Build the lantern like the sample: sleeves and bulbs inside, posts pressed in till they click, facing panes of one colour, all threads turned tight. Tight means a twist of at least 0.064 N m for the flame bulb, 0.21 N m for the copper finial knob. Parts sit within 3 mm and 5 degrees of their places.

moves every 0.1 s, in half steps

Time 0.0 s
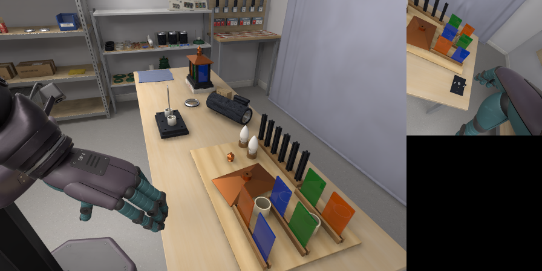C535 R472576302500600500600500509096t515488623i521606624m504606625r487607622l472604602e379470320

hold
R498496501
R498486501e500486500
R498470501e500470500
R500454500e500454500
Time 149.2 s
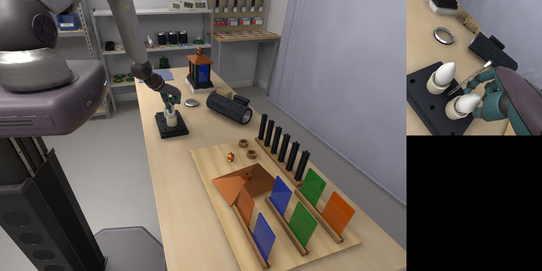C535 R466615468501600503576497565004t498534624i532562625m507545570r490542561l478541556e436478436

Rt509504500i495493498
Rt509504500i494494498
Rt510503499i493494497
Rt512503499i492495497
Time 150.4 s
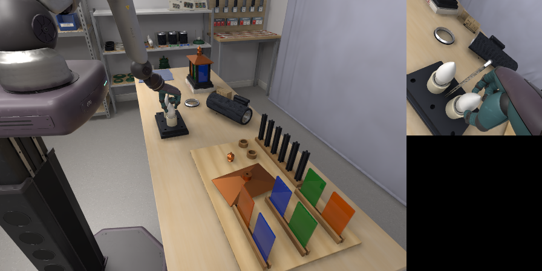C535 R466615468501600503575497566021t514522624i515572625m507545570r490542561l478541556e436478436

Rt489501500i511499500
Rt484506500i516494500
Rt485509500i514492500
Rt493509500i507491500
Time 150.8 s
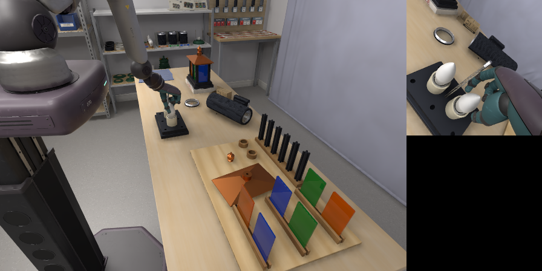C535 R466615468501600503576497565012t496528624i533566625m507545570r490542561l478541556e436477436

Rt502510500i499491499
Rt507510500i494490498
Rt509506500i494492498
hold
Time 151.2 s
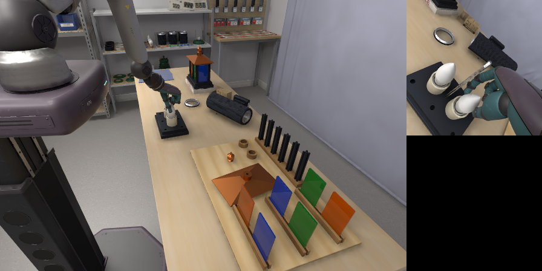C535 R466615468501600503576497565005t498534624i531562625m507545570r490542561l478541556e436477436

Rt509504500i495494498
Rt510504500i494494498
Rt511503499i492495497
Rt513503499i492495498
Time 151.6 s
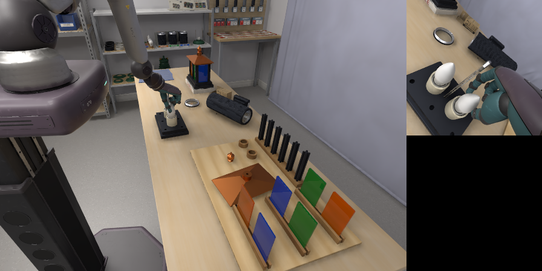C535 R467615468501600503576497565008t501532624i526564625m507545570r490542561l478541556e436477436

Rt514504499i492495498
Rt514504499i493494498
Rt512506499i494493498
Rt508497500i495502500
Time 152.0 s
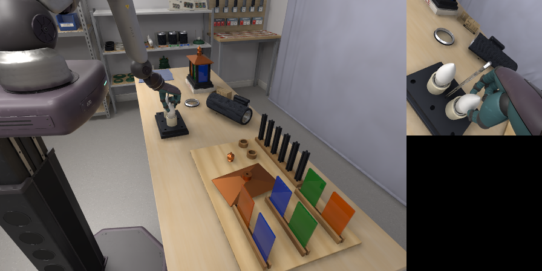C535 R466615468501600503575497566013t508528624i517567625m507545570r490542561l478541556e436477435

Rt507496500i497504500
Rt505494500i498506500
Rt500496500i502504500
R499500498t492499500i509501500
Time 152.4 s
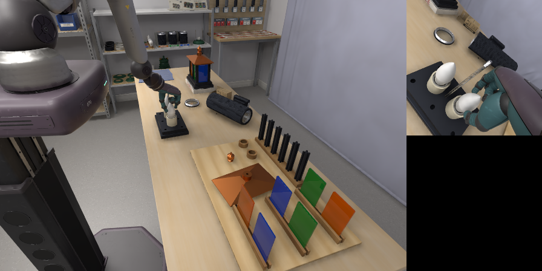C535 R466615468501600503576497566022t513522624i516573625m507545570r490542561l478541556e436477436

Rt485504500i514496500
Rt484508500i516492500
Rt490509500i510491500
Rt498510500i502491499
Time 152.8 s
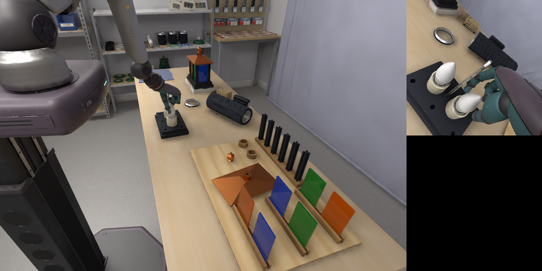C535 R466615468501600503576497565010t496529624i534564625m507545570r490542561l478541556e436478436

Rt505510500i495490498
Rt508510500i493490498
Rt508505500i494492498
Rt509504500i495493498
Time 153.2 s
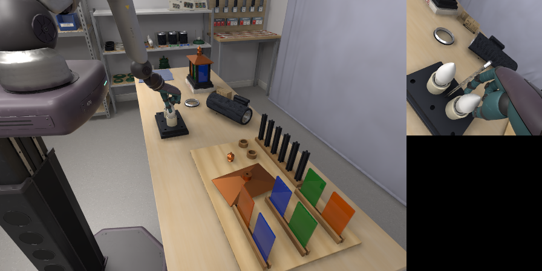C535 R466615468501600503576497565005t498534624i531562626m507545570r490542561l478541556e436478436

Rt510504499i494494497
Rt511503499i493494497
Rt512503499i492495497
Rt513503499i492495498
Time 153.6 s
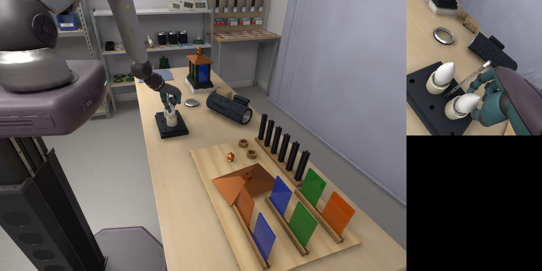C535 R466615468501600503576497566009t502531623i524565625m507545570r490542561l478541556e436478436

Rt514504499i493494498
Rt513506499i494493498
Ri495493498
Rt507497500i496503500
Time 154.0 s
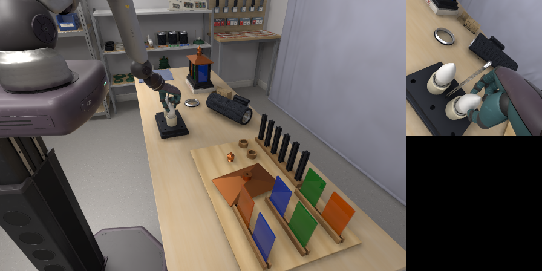C535 R466615468501600503575497566013t508528624i517567625m507545570r490542561l478541556e436477436

Rt507494500i498505500
Rt505494500i500505500
Rt496497500i506502500
Rt487502500i512498500
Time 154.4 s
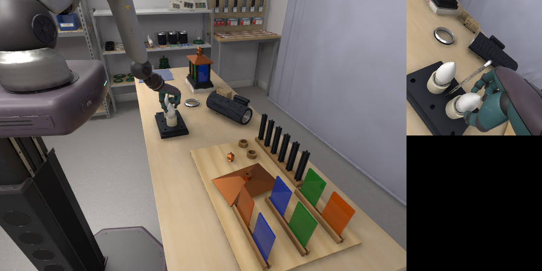C535 R466615468501600503576497566022t511522624i519572625m507545570r490542561l478541556e436478436

Rt483507500i515493500
Rt486509500i513492500
Rt495509500i505492499
Rt503510500i498491499
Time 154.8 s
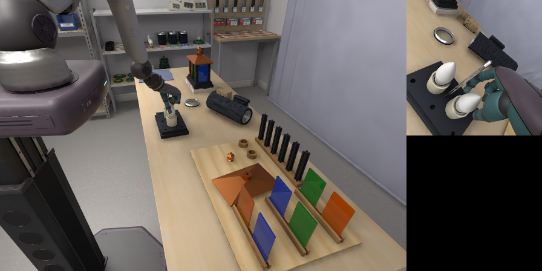C535 R466615468501600503576497565008t496531624i533563625m507545570r490542561l478541556e436478436

Rt508510500i494490498
Rt508506500
Rt508505500i494493498
Rt509504500i494494498
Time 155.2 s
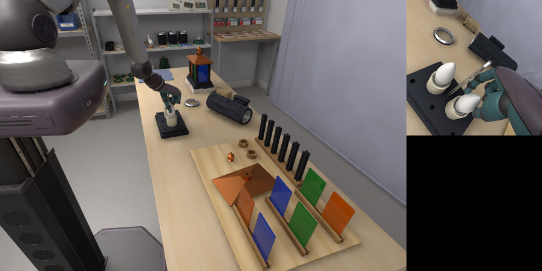C535 R466615468501600503576497565005t499533624i530563625m507545570r490542561l478541556e436478436

Rt510503500i493494498
Rt512503499i493495497
Rt513503499i492495498
Rt514504499i492494498
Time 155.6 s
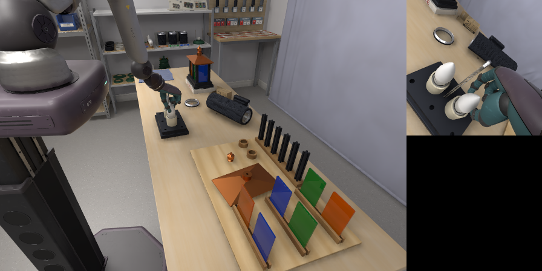C535 R466615468501600503575497566010t504530624i523566625m507545570r490542561l478541556e436477436

Rt514505499i493494498
Rt512506499i495493498
Rt508497500i496502500
Rt507495500i498504500
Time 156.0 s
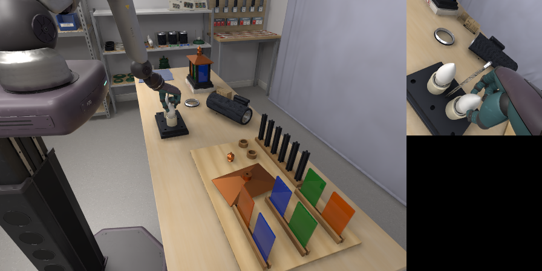C535 R466615468501600503575497566014t509527624i516568625m507545570r490542561l478541556e436477436

Rt505494500i499505500
Rt499497500i503503500
Rt490500500i509500500
Rt484505500i515495500
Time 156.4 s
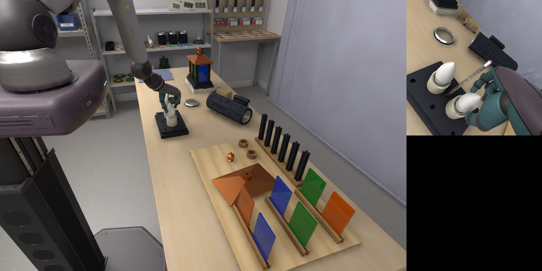C535 R466615468501600503576497565021t508522624i522572625m507545570r490542561l478541556e436478436

Rt484509500i515492500
Rt491509500i508491499
Rt500510500i500491499
Rt507510499i495490498
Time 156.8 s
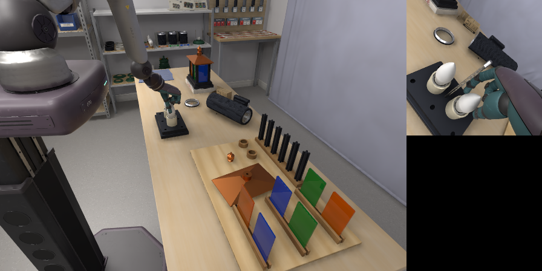C535 R466615468501600503576497565005t497533625i533562625m507545570r490542561l478541556e436478436

Rt508509499i494490498
Rt508505500i494493498
Rt509504500
Rt510503500i494494498
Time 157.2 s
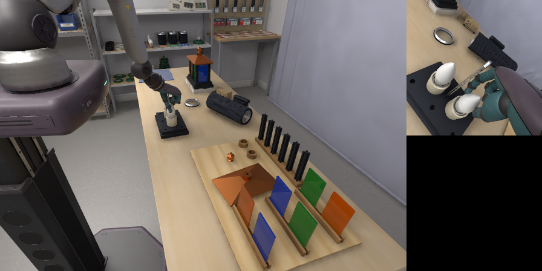C535 R466615468501600503576497565005t499534624i530563625m507545570r490542561l478541556e436478436

Rt511503499i493495497
Rt513502499i492495497
Rt514503499i492495498
Rt515503499i493494498
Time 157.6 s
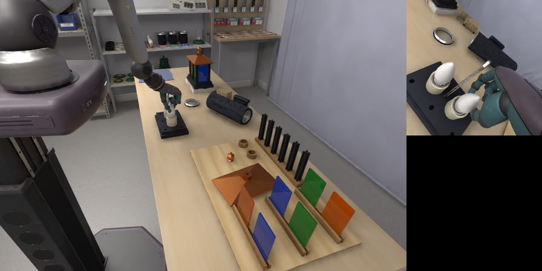C535 R466615468501600503575497566010t504530623i521566625m507545570r490542561l478541556e436477436

Rt514505499i494493498
Ri496493498
Rt507496501i497503500
Rt506493501i498506500
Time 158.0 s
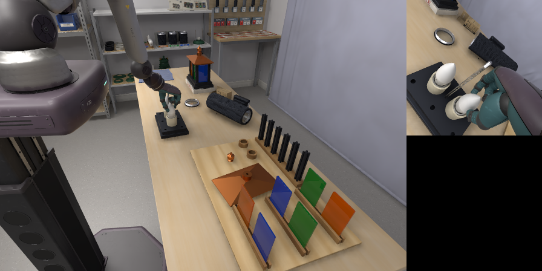C535 R466615468501600503575497566016t511526624i516569625m507545570r490542561l478541556e436477436

Rt503494500i500505500
R499498498t494498500i506502500
Rt487503500i513497500
Rt484508500i516492500
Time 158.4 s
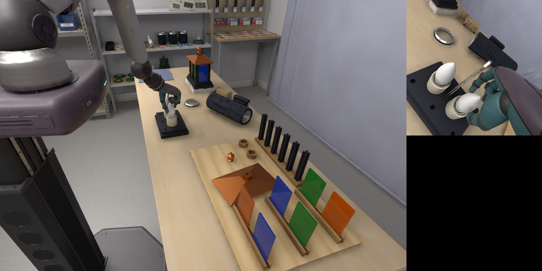C535 R466615468501600503576497565021t507522624i522572625m507545570r490542561l478541556e436477436

Rt488509500i511491500
Rt496509500i503491500
Rt505510500i497491499
Rt508510500i494490498
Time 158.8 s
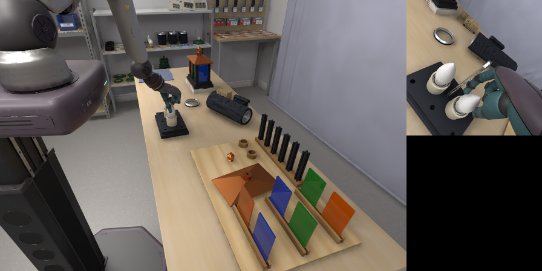C535 R466615468501600503576497565005t498534625i532562625m507545570r490542561l478541556e436477436

Rt508506500i494492498
Rt508504500i495493498
Rt509504499i494494497
Rt510503499i493494497
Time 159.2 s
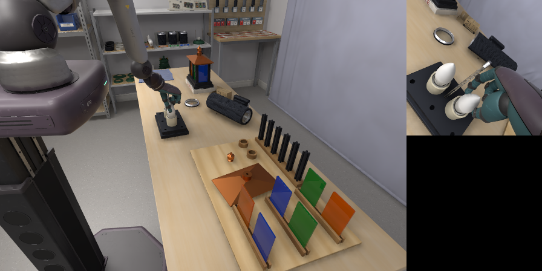C535 R466615468501600503576497565006t500533624i529563625m507545570r490542561l478541556e436477436

Rt512503499i493495497
Rt513503499i493495498
Rt514504499i493495498
Rt513505499i493494498
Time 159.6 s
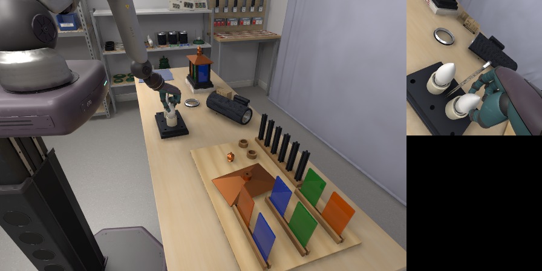C535 R466615468501600503575497566011t507529624i520566625m507545570r490542561l478541556e436477435

Rt511506499i494493498
Rt507497500i496502500
Rt507494500i498505500
Rt505494500i499506500
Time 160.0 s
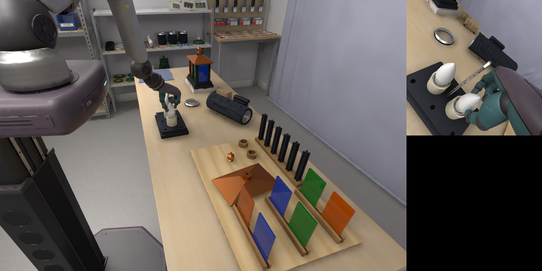C535 R466615468501600503575497566019t514524624i515571625m507545570r490542561l478541556e436477435

Rt497497500i504503500
R499500498t489501500i511499500
Rt484506500i516494500
Rt485509500i514491500
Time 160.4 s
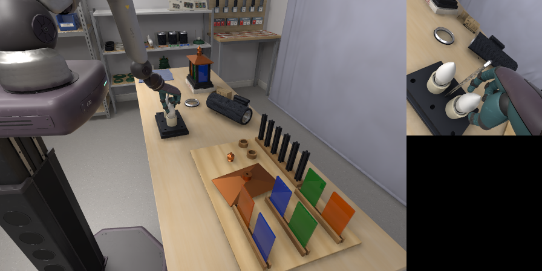C535 R466615468501600503576497565017t501525624i529569625m507545570r490542561l478541556e436477436

Rt493509500i507491499
Rt502510500i499491499
Rt507510500i494490498
Rt509506500
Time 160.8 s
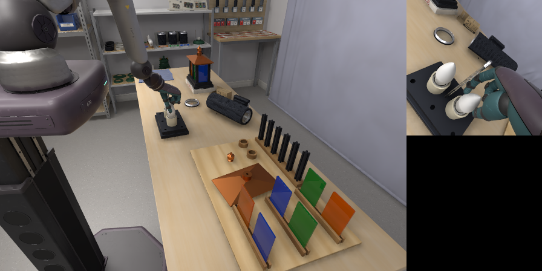C535 R466615468501600503576497565005t498534624i532562625m507545570r490542561l478541556e436478436

Ri494493498
Rt509504500i494494498
Rt510504500i493494498
Rt511503499i493495497
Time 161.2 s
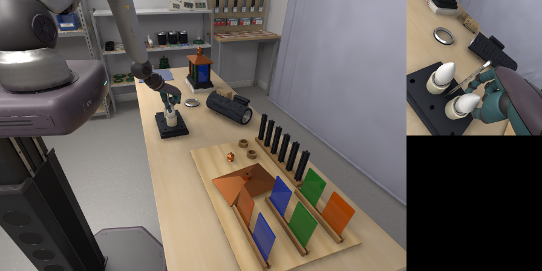C535 R466615468501600503576497565007t500533624i528564625m507545570r490542561l478541556e436477436

Rt512503499i492495498
Rt513504499i492494498
Rt513505499i493494498
Rt512506499i494493498
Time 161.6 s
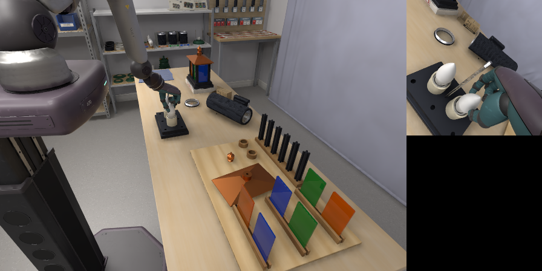C535 R466615468501600503575497566012t507529624i519567625m507545570r490542561l478541556e436477436

Rt508497500i495501500
Rt507495500i497503500
Rt505494500i498505500
Rt500496500i502503500
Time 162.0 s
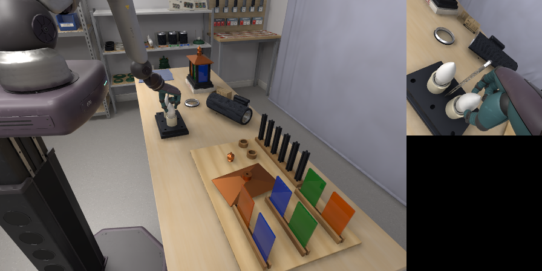C535 R466615467501600503575497566020t514523624i515572625m507545570r490542561l478541556e436477436

Rt492499500i508500500
Rt485504500i514496500
Rt484508500i516492500
Rt489509500i510492499
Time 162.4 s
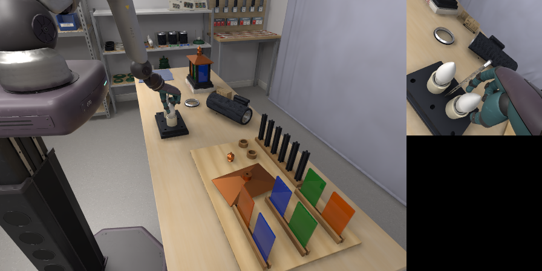C535 R466615467501600503576497565014t498527624i532567626m507545570r490542561l478541556e436478436

Rt498510500i502491499
Rt506510500i496491499
Rt509510499i494490498
Rt508505500i494492498
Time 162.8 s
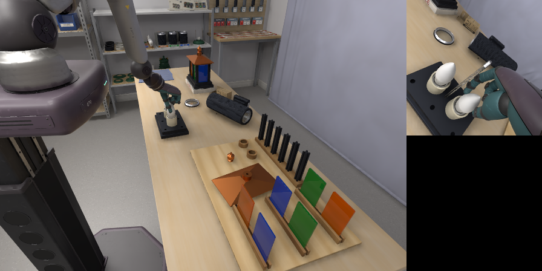C535 R466615468501600503576497565004t498534624i532562626m507545570r490542561l478541556e436477436

Rt508504500i494493498
Rt509503500i493494498
Rt511503499i493494497
Rt512503499i492495497
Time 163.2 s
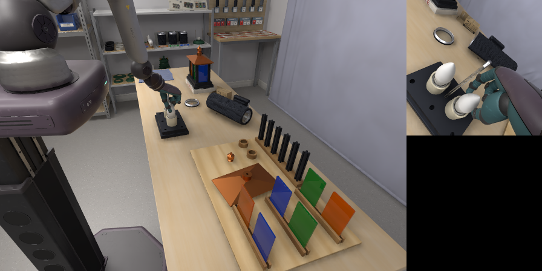C535 R466615468501600503576497565007t501532624i526564625m507545570r490542561l478541556e436477436

Rt513503499i492494497
Rt514504499i493494498
Rt513505499i494493498
Rt512506499
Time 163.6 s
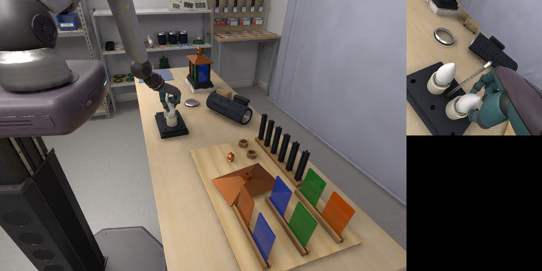C535 R466615468501600503575497566013t508528624i518567625m507545570r490542561l478541556e436477436

Rt507496501i496502500
Rt506494500i498505500
Rt504494500i500505500
Rt496497500i506502500
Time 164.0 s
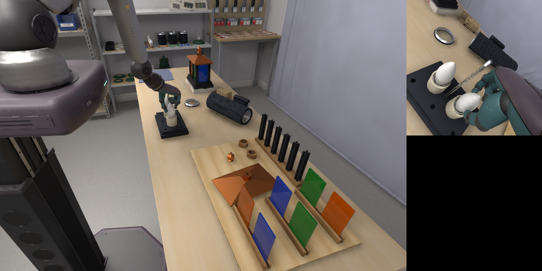C535 R466615467501600503575497566021t514522624i516572625m507545570r490542561l478541556e436477436

Rt488502500i512498500
Rt483507500i515493500
Rt486509500i513492500
Rt494509500i505492499
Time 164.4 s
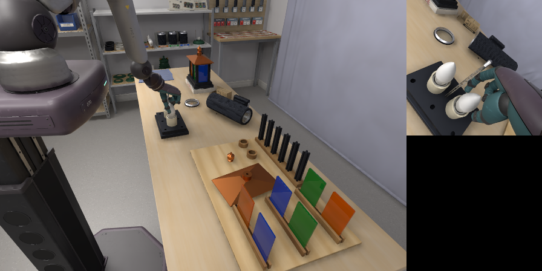C535 R466615467501600503576497565012t496528625i533565625m507545570r490542561l478541556e436478436

Rt504510500i498491499
Rt508511500i494490498
R499500498t509506500i494492498
hold
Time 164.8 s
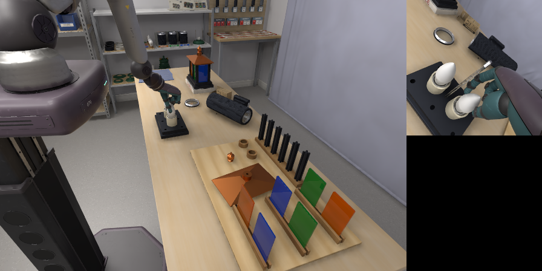C535 R466615468501600503576497565005t499534625i531562625m507545570r490542561l478541556e436477436

Rt509504500i494493498
Rt510504499i493494497
Rt512503499i492495498
Rt513503499i492495498
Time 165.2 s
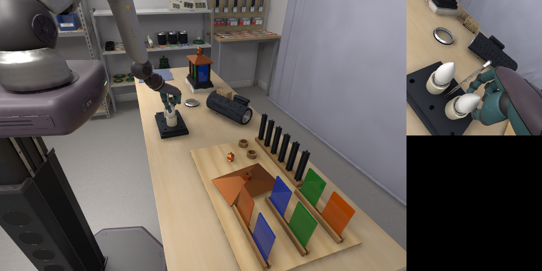C535 R467615468501600503576497565008t501531624i525565625m507545570r490542561l478541556e436478436

Rt514504499i492494498
Rt514505499i493494498
Rt513507499i495493498
Rt508507499i497493498
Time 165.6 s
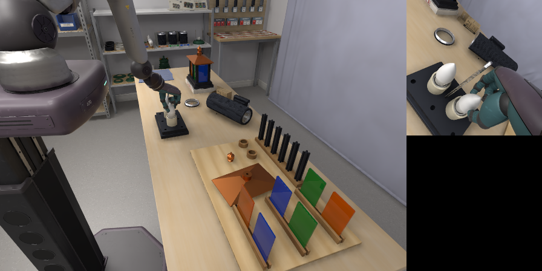C535 R466615468501600503575497566013t508528624i517567625m507545570r490542561l478541556e436477436

Rt507502499i498497499
Rt507496500i499504500
Rt507494501i499505500
Ri499504500
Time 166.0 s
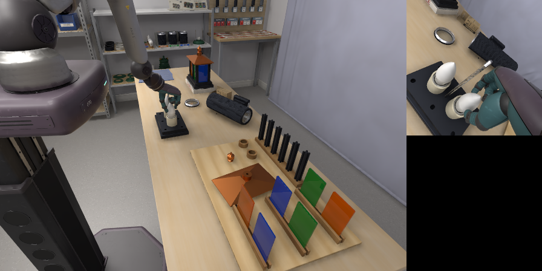C535 R466615468501600503575497566020t514523624i515572625m507545570r490542561l478541556e436478436

Rt501497500
hold
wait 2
Rm500499504r500500502l500500501
Rr499500502l500500502
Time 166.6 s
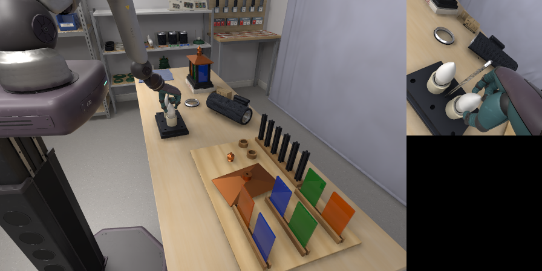C535 R466615468501600503576497565022t515521624i515573625m507544572r490542562l478541556e436478436

R499496498m499499504
R499482498r500500502
R499462498t500503500i500497500r500498503l501498502
R505430496t500505500i500495500
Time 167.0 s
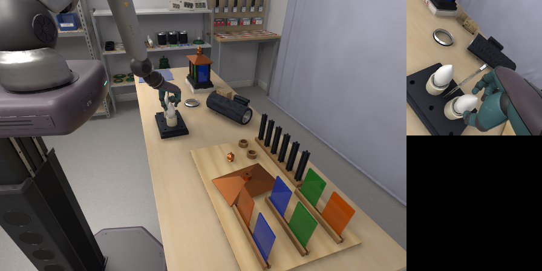C535 R466612468501600503576497565020t515522624i515572625m506543574r490541565l478539559e435476435

R513402495500502500500
R542398494500504500500t500502500i500498500
R577414490500508500500t501506499i501493499m500500498r500500498l500501499
R609444485498512501500t501500500i500498500m500501500r501500500l500501500
